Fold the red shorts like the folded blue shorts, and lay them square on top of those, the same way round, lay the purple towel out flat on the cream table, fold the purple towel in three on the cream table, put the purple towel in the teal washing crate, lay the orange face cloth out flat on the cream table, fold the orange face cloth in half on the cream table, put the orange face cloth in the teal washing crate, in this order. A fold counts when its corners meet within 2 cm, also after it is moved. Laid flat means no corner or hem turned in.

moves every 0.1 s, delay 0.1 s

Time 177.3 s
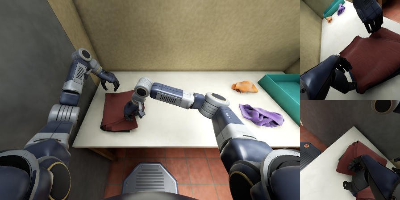C553 R476634320525597501403525493040t515519625i521574625m503574625r487574621l473576609e562588307 L431625368484599499402484493040t515481625i521426625m504426626r487426622l472424609e409594298 E500552

hold
hold
R503496499501501500500t500497499i500504500m501504500r500504500l500504500 L502497497500499500500t500504500i500496500m500496500r500496500l500496500
R506493498501502501500t500494499i500506500m501506500r500507500l500506500 L503495495t500506500i500494500m500494500r500493500l501494500
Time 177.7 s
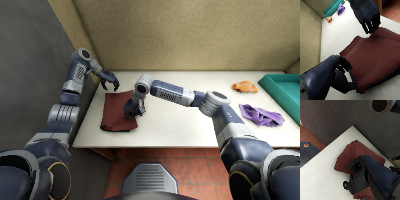C553 R476633321525597501403525494040t515519625i521574625m503574625r487574621l473577609e563588307 L431625368484599499402484493040t515481625i521426625m504426626r487426622l472424609e409595298 E500552

R510490497500503501500t500495500r500506500 L503492492500498499500
R513487497500504502500m500503500l500503500 L505489489500497499500i500497500l500497500
R516483497501504502500 L506487487500497499500
R520481496501505502500 L507486485500496498500e495505493
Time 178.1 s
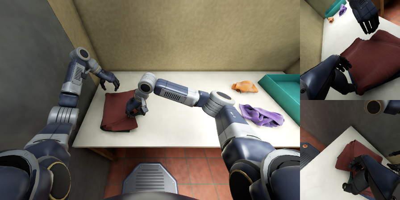C553 R480628320523597501403523499052t515513625i522580625m504580625r487581621l473583609e569587305 L432621364485599499402485489051t515486625i521420625m504420626r487419622l473418609e408597296 E500552

R526481495500507503500 L508486482501495498500e494507490
R531481494500508504500 L509487479501495498500e492508488
R534483493501508504500 L510488477500495498500e490507487
R536484493501508503500 L511489477500494498500e489506487
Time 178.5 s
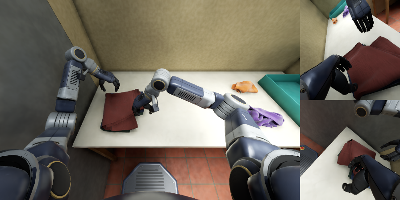C553 R492620318517598500402517509052t515513625i522580625m504580625r487581621l472583609e582588299 L436616356488599499402488482052t515487625i521420625m504420626r487419622l472417609e404601291 E500552

R538485494500508503500 L511490477501494497500e488505486
R539486493500507503500 L511490477501495497500e488504486
R542487493500507503500 L511491476500495497500e489503486
R544487492500508503500 L511492475500495497500e488502485
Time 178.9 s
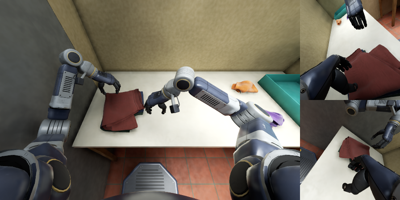C553 R509614315512599499403512521052t515513625i522580625m504580625r487581621l473583609e597590286 L440611346492600499404492474052t515487625i521420625m504420626r487419622l472417609e398603284 E500552

R546488492500508503500 L511492474500495498500e486500484
R548489492501508503500 L511492474500494498500e485498484
R550491491501508503500 L512493474501494497500e490502484
R493501500500499499500 L499500499500500500500
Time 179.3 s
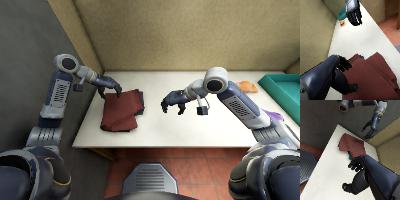C553 R529609312506600500406506534052t515513625i522580625m504580625r487581621l473583609e608594266 L444608337494600499406494467052t515487625i521420625m504420626r487419622l472417609e393603279 E500552

L500500498
R484502503
hold
hold
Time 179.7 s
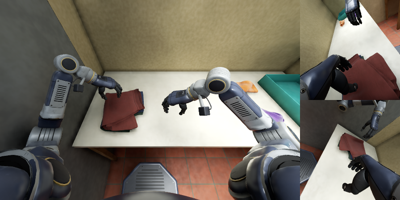C553 R525610312508600499405508531052t515513625i521580625m504580625r487581621l473583609e606593273 L444609337494600499406494467052t515487625i521420625m504420626r487419622l472417609e394603279 E500552

hold
L500499499e508506504
Le518513507
Le523515508
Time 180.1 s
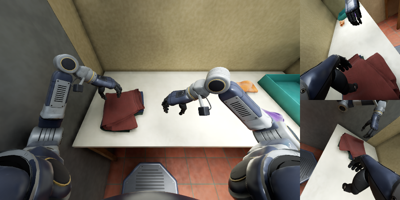C553 R525609312508600499405508531052t515513625i521580625m504580625r487581621l473583609e606593274 L444608337495600499406495467052t515487625i521420625m504420626r487419622l472417609e398606281 E500552

Le523514508
Le523512508
Le521510507
hold
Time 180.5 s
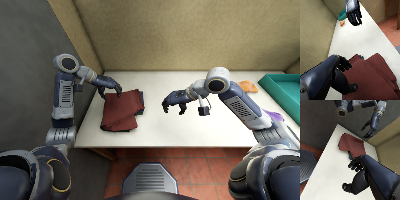C553 R525609312508600499405508531052t515513625i521580625m504580625r487581621l473583609e605593274 L444608337495600499406495467052t515487625i521420625m504420626r487419622l472417609e408612283 E500552

hold
hold
R496500499 L500499502
R491500499500499501500 L500498506
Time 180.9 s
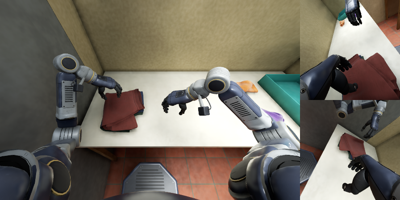C553 R524610312508600499405508531052t515513625i521580625m504580625r487581621l473583609e605593274 L444608338494600499406494467052t515487625i521420625m504420626r487419622l472417609e408612284 E500552

R487500498501498501500 L500497510500501500500e491488505
R483501498501498500500 L500496513e486483506
R477502498501498500500 L499495516500501500500e487481508
R473502498501497501500 L498495519500502500500e489479511
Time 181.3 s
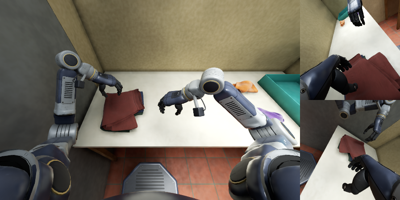C553 R518610312507600500404507529052t515513625i521580625m504580625r487581621l473583609e601592280 L444607343494600499405494469052t515487625i521420625m504420626r487419622l472417609e404605287 E500552

R468503497502497501500 L498494521500502501500e491477513
R465505496502497501500 L499493523500502501500e497478515
R463505497502496501500 L500493523500503500500e502481516
R463506497502496501500 L499493522
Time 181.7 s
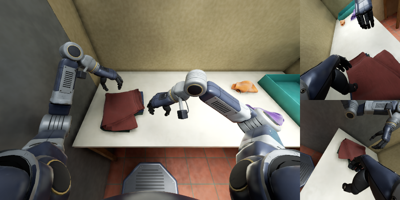C553 R504612312506600503403505524052t515513625i521580625m504580625r487581621l473583609e593592290 L444605353493600498404493472052t515487625i521420625m504420626r487419622l472417609e402596293 E500552

R463506496501496501500 L499493520501502501500
R463506496501496501500e472497519 L500494518501503501500
R463507496502496501500e472496518 L500494516500503501500
R463508496502496501500 L500494515500502501500
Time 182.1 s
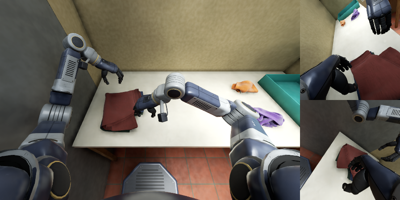C553 R484616311505600505402504517052t515513625i521580625m504580625r487581621l473583609e580590299 L444602363492600499403492477052t515487625i521420625m504420626r487419622l472417609e405589299 E500552

R462508496502496501500 L500495512500502501500
R462508496502497501500 L500495510500502501500
R462509496502497501500 L500495508500502501500
R463509496502496502500e469500507 L500495507500502501500
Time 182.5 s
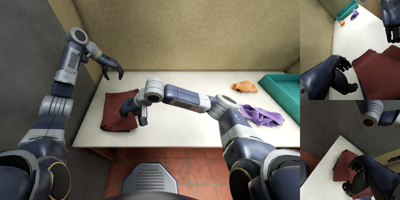C553 R469619310504600508401503512052t515513625i521580625m504580625r487581621l473583609e565590305 L443600368491600498403491479052t515487625i521420625m504420626r487419622l472417609e407583303 E500552

R463510496502496502500e469498506 L500495506500503500500
R462511497502496501500e468499505 L501495506501503500500
R462512496502496501500e466501502 L501496506500502501500
R462513495502496501500e467501500 L500496505500502501500
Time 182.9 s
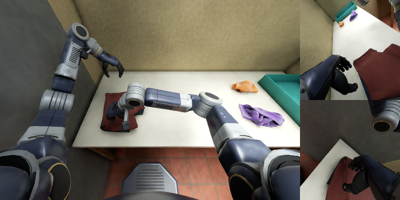C553 R452624309503599510400502506052t515513625i521580625m504580625r487581621l473583609e550590308 L443598371490600499402490483052t515487625i521420625m504420626r487419622l472417609e410578305 E500552

R461514495502496502500e467501498 L501496504500502501500
R462515496502497502500e467501496 L501496503500502501500
R466514496501497501500 L501496502500502501500
R470512496501497501500 L501498501500502501500
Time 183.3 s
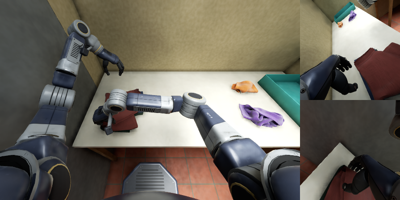C553 R434631308501599513400501501052t515513625i521580625m504580625r487581621l473583609e535590306 L443597374489599498402489486052t515487625i521420625m504420626r487419622l472417609e412575307 E500552

R475510497502498501500 L501498500500502501500
R481508497502498501500
R486506497 L501498499500501500500
R490504498500499501500
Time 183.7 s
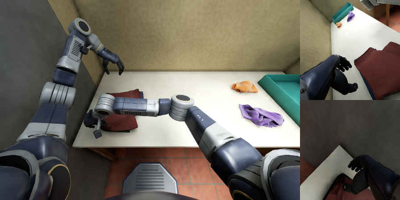C553 R424635307500599515400501497052t515513625i521580625m504580625r487581621l473583609e526590304 L443597374488599498401488489052t515487625i521420625m504420626r487419622l472417609e413574308 E500552

R495501499
hold
hold
R501502499
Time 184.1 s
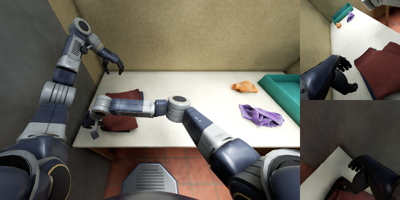C553 R421636307499599514400500496052t515513625i521580625m504580625r487581621l473583609e525590303 L443597374488599498401488489052t515487625i521420625m504420626r487419622l472417609e413574308 E500552

R500504500
R500506500
R500508500
R500510500
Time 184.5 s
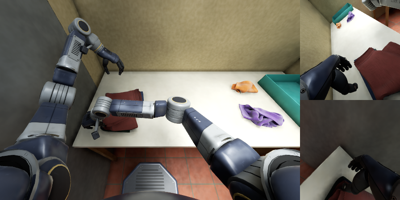C553 R421639308499599514400500496052t515513625i521580625m504580625r487581621l473583609e525592303 L443597374488599498401488489052t515487625i521420625m504420626r487419622l472417609e413574308 E500552

R500511500
R500510501e500502499
R501509501e500501500
R501507500
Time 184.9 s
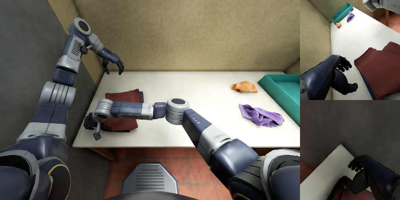C553 R421644308499599514400500496052t515513625i521580625m504580625r487581621l473583609e525593302 L443597374488599498401488489052t515487625i521420625m504420626r487419622l472417609e413574308 E500552

R501505500
R501503500
R501503500
hold
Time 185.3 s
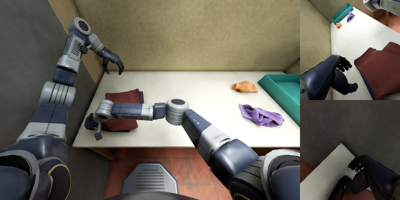C553 R420645309499599515400500496052t515513625i521580625m504580625r487581621l473583609e524593302 L443596375488599499401488489052t515487625i521420625m504420626r487419622l472417609e412574308 E500552

hold
L501499499
R500502500
R499502501
R498502502t500502499
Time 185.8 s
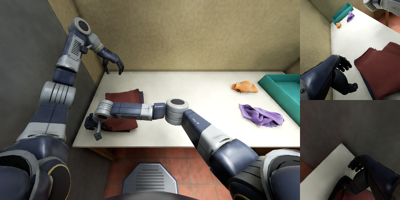C553 R420645309500599514400500496053t515512625i521580625m504580625r487581621l473583609e523593302 L443596375488599498401488489052t515487625i521420625m504420626r487419622l472417609e412573308 E500552

R498502502
R497502503
R495501503t500504500
R495501503t499505500
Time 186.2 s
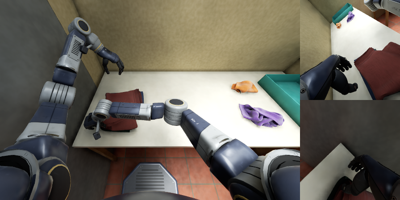C553 R418645310500599514400501497055t516510624i521580625m504580625r487581621l473583609e521592301 L443596375488599498401488489052t515487625i521420625m504420626r487419622l472417609e412573308 E500552

R495501503t499506500
R496501502
R497501501t499506500
R497500501
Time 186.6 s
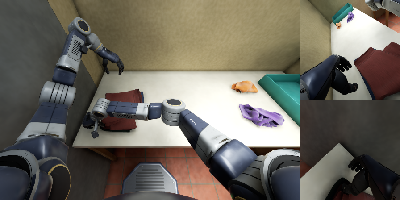C553 R416646311500599514400500496053t515513624i521580625m504580625r487581621l473583609e519592301 L443596374488599498401488489052t515487625i521420625m504420626r487419622l472417609e413573308 E500552

R498500501t499505500
R499500501
Rt499502501
R501500499
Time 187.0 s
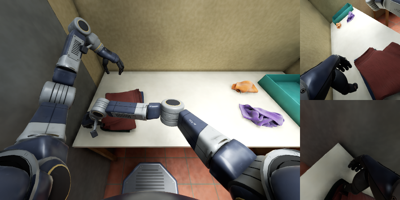C553 R415646312500599514400500497049t515516624i521580625m504580625r487581621l473583609e519592300 L443596374488599498401488489052t515487625i521420625m504420626r487419622l472417609e413573308 E500552

Rt499501500
Rt499500500
hold
R501499498t500499500
R502497497t500498500
R503495495
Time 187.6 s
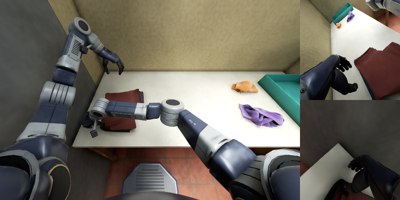C553 R415645311500599514400500497050t514516625i521580625m504580625r487581621l473583609e519592300 L443596374488599498401488489052t515487625i521420625m504420626r487419622l472417609e413573308 E500552

R504492494
R505487495t500499500
R505481496
R506476496e505489507
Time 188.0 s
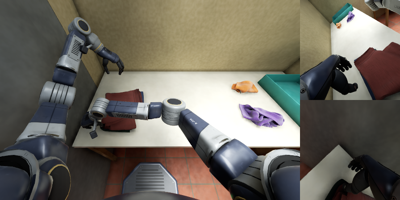C553 R417640309499599515400500496051t515514625i521580625m504580625r487581621l473583609e521591302 L443596374488599498401488489052t515487625i521420625m504420626r487419622l472417609e413573308 E500552

R508473497
R513476497500501500500
R518481496499503500500
R526485497498504500500
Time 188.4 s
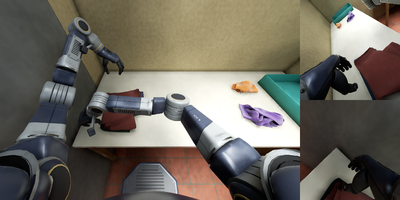C553 R421631308499599514400500498051t515514625i521580625m504580625r487581621l473583609e526587305 L443596374488599498401488489052t515487625i521420625m504420626r487419622l472417609e413573308 E500552

R534486497498504500500
R542487496498504500500e537501508
R548488496499505500500
R551489496499505500500
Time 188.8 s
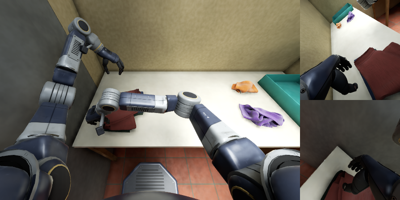C553 R437625307499599512400499504051t515514625i521580625m504580625r487581621l473583609e542588308 L443596374488599498401488489052t515487625i521420625m504420626r487419622l472417609e413573308 E500552

R552491496498504500500
R552492497498504500500e547505495
R551493498498504499500
R548495499498504499500
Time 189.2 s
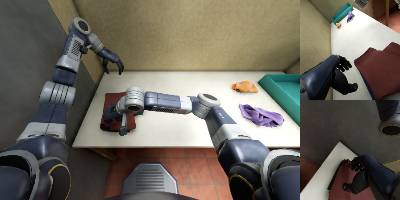C553 R459621305499599510401498512051t515514625i521580625m504580625r487581621l473583609e563591305 L443596374488599498401488489052t515487625i521420625m504420626r487419622l472417609e412574308 E500552

R545496499498504500500
R544496499498504500500e540505482
R543496499498504499500e539503481
R543497500498504499500e538503477
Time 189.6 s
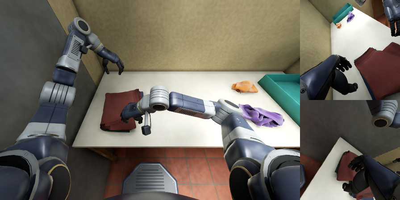C553 R479619305499600507402498518051t515514625i521580625m504580625r487581621l473583609e581594297 L443596374488599498401488489052t515487625i521420625m504420626r487419622l472417609e412574308 E500552

R543497500498504500500e537504473
R544497500498505500500e536504469
R544497501498505500500
R543497501498504500500
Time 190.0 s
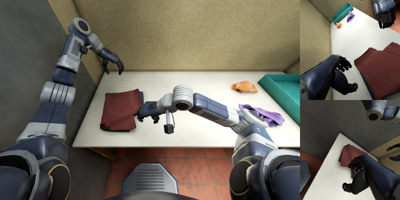C553 R499618305499600505403498525051t515514625i521580625m504580625r487581621l473583609e597597282 L443596374488599498401488489052t515487625i521420625m504420626r487419622l472417609e412573308 E500552

R543497501499504499500
R543498502499504499500
R542498502498504500500e520501462
R539498502498504500500e516499466
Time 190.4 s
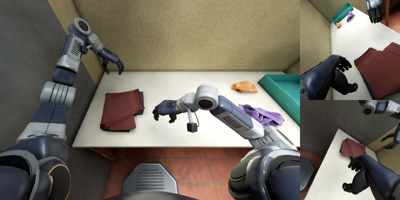C553 R518617306500600503405499531051t514514625i521580625m504580625r487581621l473583609e607598264 L443596374488599498401488489052t515487625i521420625m504420626r487419622l472417609e412573308 E500552

R534499502499504500500e511500471
R528500501499503500500
R523499501499502499500
R517499501499502499500
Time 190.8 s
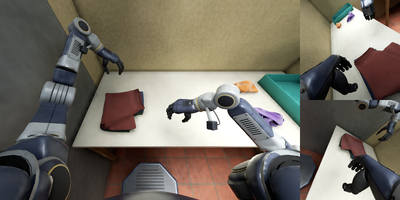C553 R532616306499600501407499536051t514514625i521580625m504580625r487581621l473583609e610599253 L443596375488599498401488489052t515487625i521420625m504420626r487419622l472417609e412573308 E500552

R512500501
hold
hold
hold
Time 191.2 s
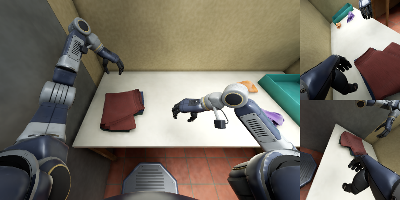C553 R537616307499600500407499537051t514514625i521580625m504580625r487581621l473583609e611599250 L443596375488599498401488489052t515487625i521420625m504420626r487419622l472417609e412573308 E500552

R500499499
L501500499t500503500i500496500m500496500r500497500l500496500
L505501498500499500500t500512500i500488500m500488500r500488500l501493500
L510502498500497500500t500520500i500480500m500480500r501484500l500483495
L515504497501495500500t500522498i500479498m500478499r500478500l500483493
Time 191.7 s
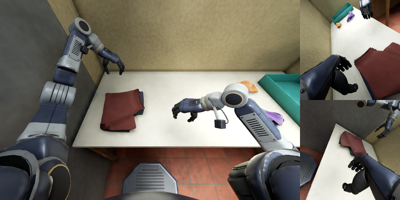C553 R537616307500600500407500537051t514514625i521580625m504580625r487581621l473583609e611599250 L444597374488599498401488488066t515494625i521412626m504412626r487412622l472411609e413575308 E500552

L520505497501493499500i500486498m500485499r500485500l500490495
L526506497500491499500l499493496
L530508496500490499500m500498500
R500500499 L534510496501488499500
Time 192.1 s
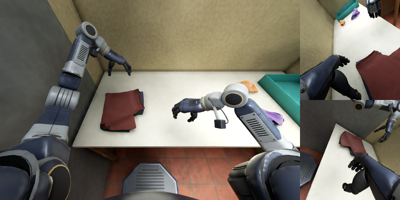C553 R537616307500600500407500537051t514514625i521580625m504580625r487581621l473583609e611599250 L455600373489599497403489476096t515512623i521394624m504394625r487394622l473400605e415581307 E500552

L536511496501486499500e508516498
L533512495500486499500e506515496
L527512495500486499500
L519512495501485498500
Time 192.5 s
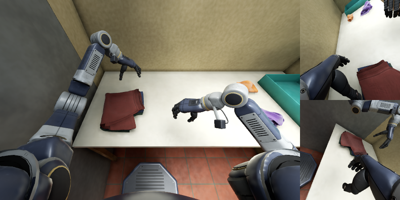C553 R537616307500600500407500537051t514514625i521580625m504580625r487581621l473583609e611599250 L471606371491600496412490454096t515512623i521394624m504394625r487394622l472399604e418588306 E500552

L511512495501485498500
L504513494501484499500
L500513494501483500500
L498513493501482500500
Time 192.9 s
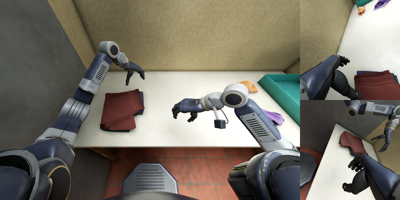C553 R537616307500600500407500537051t514514625i521580625m504580625r487581621l473583609e611599250 L474611370494600495424492436096t515512623i521394624m504394625r487394622l472399604e417596302 E500552

L498513493502482499500
L498512493502482499500
L498513492501481500500
L498513492501481500500
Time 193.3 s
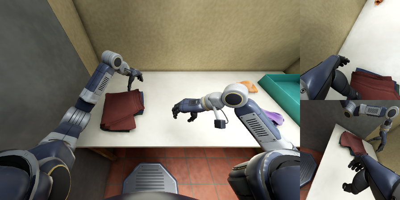C553 R537616307500600500407500537051t514514625i521580625m504580625r487581621l473583609e611599251 L473617367496600496445495417096t515512623i521394624m504394625r487394622l472399604e416604296 E500552

L498513492501482499500e500512490
L498513492501482499500
L498513493502482500500
L498514493502482500500
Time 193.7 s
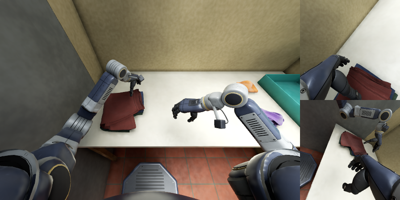C553 R537617307500600500407500537051t514514625i521580625m504580625r487581621l473583609e611599251 L473623364498600497471497404096t515512623i521394624m504394625r487394622l472399604e417609292 E500552

L498514493501482500500
L498514494501482500500
L498513494501482500500
L499514495501482500500
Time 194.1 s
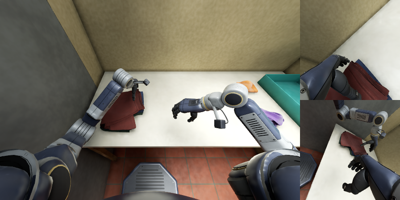C553 R537617307500600500407500537051t514514625i521580625m504580625r487581621l473583609e611599251 L472629362499600499498499400096t515512623i521394624m504394625r487394622l472399604e421614288 E500552

L499514496502482500500
L499514497502485500500e506504498
L500514498501488499500
L501514499
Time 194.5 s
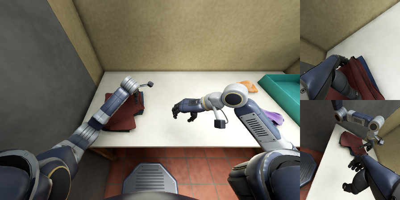C553 R537617307500600500407500537051t514514625i521580625m504580625r487581621l473583609e611599251 L472636361499600501524501403096t515512623i521394624m504394625r487394622l472399604e424617287 E500552

L503514499500498500500
L503513499
L504511499
L504509499
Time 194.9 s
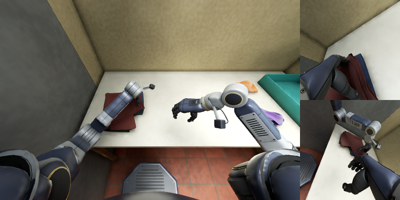C553 R537616307500600500407500537051t514514625i521580625m504580625r487581621l473583609e611599251 L473642361500600501527501404096t515512623i521394624m504394625r487394622l472398604e425619285 E500552

L503508499
L502506499
L501504499
L501504499
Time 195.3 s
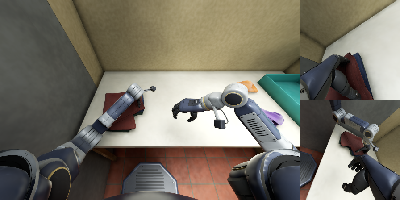C553 R537616307500600500407500537051t514514625i521580625m504580625r487581621l473583609e611599251 L474645361500600502528502404096t514512623i521394624m504394625r487394622l472398604e426619285 E500552

Lt502500500
Li501501500
hold
Lt503499500
